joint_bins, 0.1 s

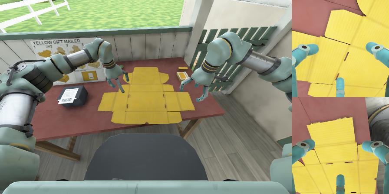R joints 90 52 -78 112 -127 117 61, 473 -246 131, 9 6 -99, -77 64 -3, 93, tips 0 -59 147, 45 26 147, -45 26 147. L joints 88 33 -85 84 -120 102 -21, 576 162 79, 5 -17 -98, 77 -62 15, 94, tips 0 60 147, 45 -27 147, -45 -26 147. Torso joints 258. Base. Head 0 49. Camera 100 3 512, 66 0 -75, 0 -100 0

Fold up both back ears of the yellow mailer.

125 122 125 115 131 117 101 133 128 130 128 126 127 126 130 127 126 124 127 131 120 127 123 136 134 128 126 128 126 129 126 130 130 126 128 128 128 128 128 128
